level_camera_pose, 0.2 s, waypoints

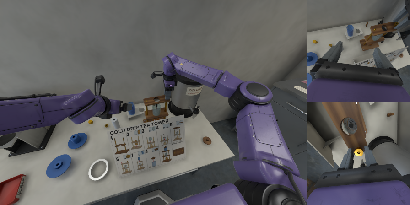R 84 428 503, 0 100 0, -5 0 100, 35. L -157 343 332, 13 71 70, 98 0 -18, 94. Base. Camera 732, 0 70 71, 100 0 0
R521607376500600500495500600035 L461586333513571570598500482094 B500500500

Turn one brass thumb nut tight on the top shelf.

R521607376500600500418500557035 B500500499
